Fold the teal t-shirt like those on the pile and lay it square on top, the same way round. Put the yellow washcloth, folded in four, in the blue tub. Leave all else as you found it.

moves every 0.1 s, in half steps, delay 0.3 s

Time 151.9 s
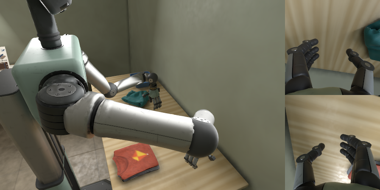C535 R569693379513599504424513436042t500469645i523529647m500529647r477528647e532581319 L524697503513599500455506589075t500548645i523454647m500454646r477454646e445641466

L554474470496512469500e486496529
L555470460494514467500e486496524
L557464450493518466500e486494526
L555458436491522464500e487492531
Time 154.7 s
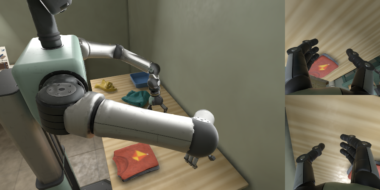C535 R569693378513599504424513436042t500469645i523529647m500529647r477528647e532581319 L521683458512599489589485457075t500548645i523454647m500454646r477454646e456591508

L470502533510516507500e504484502
L476502525507512507500e506486500
L481502518505508506500e509486498
L488500511503506503500
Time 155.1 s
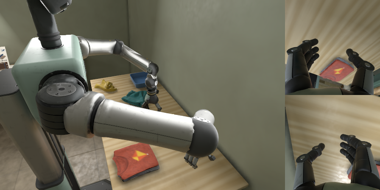C535 R569693379513599504424513436042t500469645i523529647m500529647r477528647e532581319 L513685467504600497581495441075t500548645i523454647m500454646r477454646e456585510

hold
hold
L497498500
B500502500
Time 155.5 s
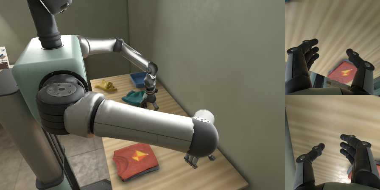C535 R569693379513599504424513436042t500469645i523529647m500529647r477528647e532581319 L510686471500600500577500436075t500548645i523454647m500454646r477454646e456583510

B500509500
B501519500
L496500504500500500500 B502529500
B502537500
B502545500
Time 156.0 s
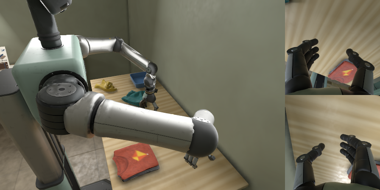C535 R569694380513599505424513436042t500469645i523529647m500529647r477528647e531581323 L510686473500600500577500436075t500548645i523454647m500454646r477454646e455583514

B503552500
B503558500
B503562500
B503565500
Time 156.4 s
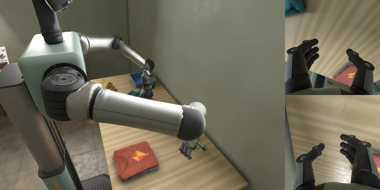C535 R563693397513599504424513436042t500469645i523529647m500529647r477528647e525581341 L504686490500600500577500437075t500548645i523454647m500454646r477454646e449583532

B503567500
B503568500
B503567500
B503565500
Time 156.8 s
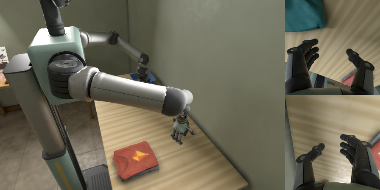C535 R555693423513599504424513436042t500469645i523529647m500529647r477528647e517581367 L496686516500600500577500436075t500548645i523454647m500454646r477454646e441583558

B503561500
B503556500
B503549501
B502543500
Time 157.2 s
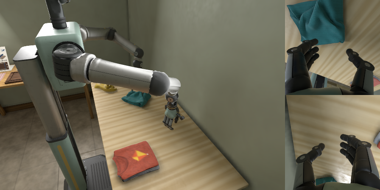C535 R546693451513599504424513436042t500469645i523529647m500529647r477528647e508581394 L488686544500600500577500436075t500548645i523454647m500454646r477454646e433583585

B502536500
B501527500
B501517500
B500508500
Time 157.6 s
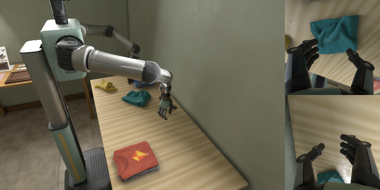C535 R540693471513599504424513436042t500469645i523529647m500529647r477528647e503581412 L482686564500600500577500436075t500548645i523454647m500454646r477454646e427583604

hold
hold
hold
hold
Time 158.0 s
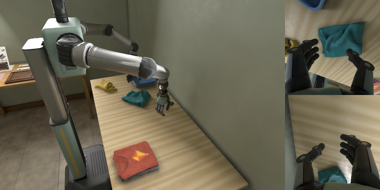C535 R538693477513599504424513436042t500469645i523529647m500529647r477528647e501581417 L479686570500600500577500437075t500548645i523454647m500454646r477454646e426583608

hold
R488498519499496501500t500498500i500502500m500502500r500502500 L498500504497504497500t500499500i500501500m500501500r500501500
R474498537497494503500t500499500i500501500m500501500 L500498503495510494500t500498500m500502500r500502500
R462498559498490504500t500496500i500504500m500504500r500505500 L500500506490516493500m500501500r500501500
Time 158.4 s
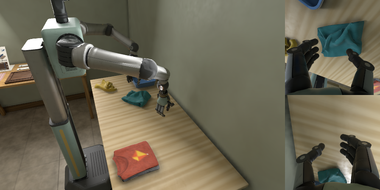C535 R539693476513599504424513436042t500469645i523529647m500529647r477528647e502581417 L480686569500600500577500436075t500548645i523454647m500454646r477454646e426583608

R453498576497486506500t500499500i500501500m500501500r500501500 L500502506486520491500t500494500i500503500m500503500r500503500
R450500584495486507500t500496500i500503500m500504500r500504500 L500506508486520491500t500497500m500503500r500503500
R450500584495486507500t500499500i500501500m500501500r500501500 L500508508488520490500t500495500i500505500m500505500r500505500
R450500582498484507500t500496500i500504500m500504500r500504500 L500512506486520488500t500495500i500505500m500505500r500505500
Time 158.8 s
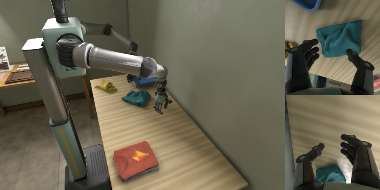C535 R533693486510599504428510432046t500467645i523531647m500531647r477531647e502582427 L480686570504600494571493430073t500546645i523455647m500455646r477455646e421583611

R452500580498484507500t500499500i500501500m500501500r500501500 L500512503485522490500i500505500m500505500r500505500
R453502579497486506500t500496500i500504500m500504500r500504500 L499514501486522491500t500495500i500505500m500505500r500505500
R453502579497486506500t500499500i500501500m500501500r500501500 L500518503488522490500t500495500i500505500m500505500r500505500
R452504577497486506500t500495500i500504500m500504500r500504500 L500520503486520488500t500495500i500505500m500505500r500505500
